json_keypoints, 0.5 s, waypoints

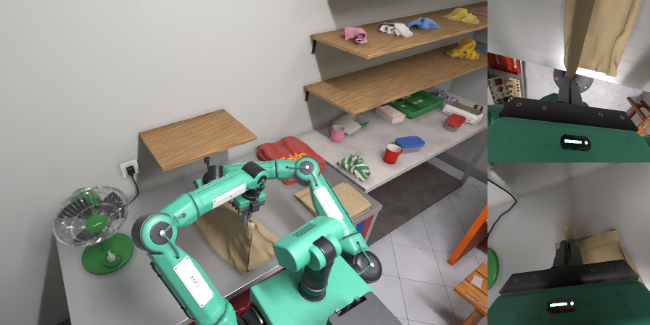R 765 73 987, 60 16 -79, 8 -99 -14, 8. L 390 38 1115, -1 14 -99, 8 -99 -15, 2. Base. Camera -274 415 1974, 69 -38 -61, -48 -88 1
{"right": {"points": [693.1, 54.5, 1081.1, 763.8, 87.3, 988.8, 766.1, 59.3, 984.9]}, "left": {"points": [391.2, 20.4, 1233.8, 390.8, 26.7, 1113.4, 388.9, 48.8, 1116.7]}, "base": [0.0, 0.0, 0.000]}

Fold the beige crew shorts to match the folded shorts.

{"right": {"points": [692.2, 57.2, 1082.2, 762.9, 89.9, 989.8, 765.1, 62.1, 986.0]}, "left": {"points": [390.2, 23.8, 1234.3, 389.8, 30.5, 1114.0, 388.0, 51.4, 1117.0]}, "base": [2.2, -29.7, 0.000]}
